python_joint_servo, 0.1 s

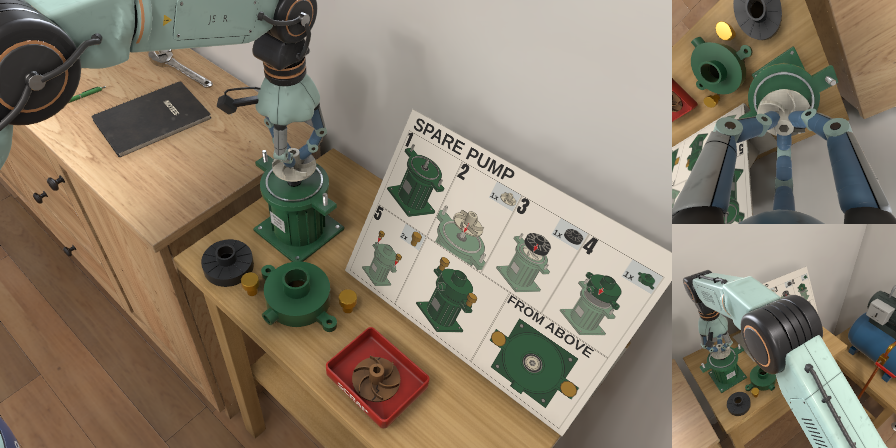R joints -14 41 62 -2 69 -27, 597 146 968, -1 -1 -100, 74 67 -1, 13, tips 0 -14 146, 12 7 145, -13 8 145. Torso joints 257. Camera 274 -511 1625, 34 56 -75, 84 -54 -2
arm.servo_j([-0.240, 0.723, 1.078, -0.043, 1.199, -0.479])
arm.gripper.move(0.013)
arm.move_thumb(0.000, -0.014, 0.146)
arm.move_index(0.012, 0.007, 0.145)
arm.move_middle(-0.013, 0.008, 0.145)
torso.move(0.257)

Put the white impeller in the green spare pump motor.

arm.servo_j([-0.240, 0.730, 1.086, -0.044, 1.185, -0.488])
arm.gripper.move(0.000)
arm.move_thumb(0.000, 0.006, 0.134)
arm.move_index(-0.012, -0.007, 0.127)
arm.move_middle(0.011, -0.007, 0.128)
